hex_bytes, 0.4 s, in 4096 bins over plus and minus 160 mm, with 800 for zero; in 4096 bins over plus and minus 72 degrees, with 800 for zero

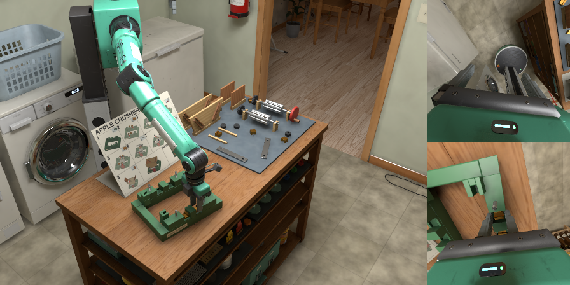R -66 1066 1108, 0 100 0, 63 0 -77, 29. L -230 709 2302, -1 100 0, 22 0 -98, 110. Base. Camera 1138, 0 58 82, 100 0 0

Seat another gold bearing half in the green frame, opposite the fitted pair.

8DF73B5A57FE7FF852BD57FB7FD7FF800800800000800800800
